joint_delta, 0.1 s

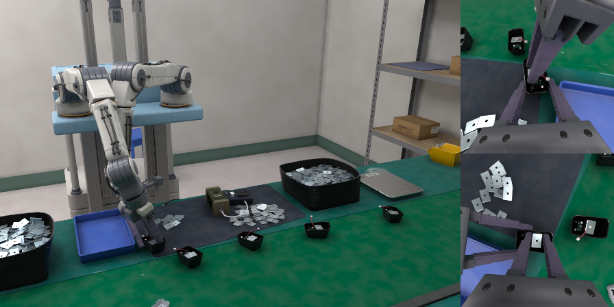R joints -7 73 64 26 50 60, 798 -36 39, -11 32 -94, 94 33 1, 25. L joints -42 73 93 70 -42 162, 775 -51 20, 71 20 -67, 27 -96 0, 46. Torso joints 749. Camera 1831 -244 674, -86 37 -34, 39 92 0

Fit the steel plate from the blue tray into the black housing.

R500492506499502501500 L500500500500500500492
